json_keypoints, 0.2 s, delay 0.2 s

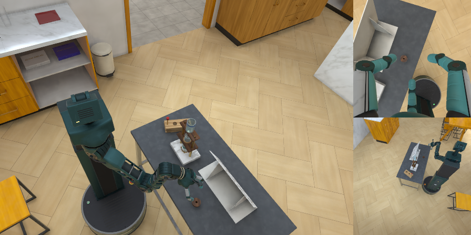R 455 357 372, 39 23 -89, -8 -96 -28, 78, tips 0 -47 152, 41 24 152, -41 24 152. Base. Camera 784 -53 1640, -49 36 -79, 49 87 9
{"arm": {"points": [407.8, 329.6, 478.7, 458.8, 404.3, 385.8, 451.2, 310.5, 358.0], "thumb": [0.0, -47.5, 152.2], "index": [41.0, 23.7, 152.4], "middle": [-40.9, 23.6, 152.0]}, "base": [0.0, 0.0, 0.000]}

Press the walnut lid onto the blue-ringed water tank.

{"arm": {"points": [419.9, 364.2, 388.4, 462.4, 435.8, 289.0, 450.6, 341.6, 264.5], "index": [41.1, 24.0, 152.4], "middle": [-41.1, 24.0, 152.0]}, "base": [0.2, 0.0, 0.000]}
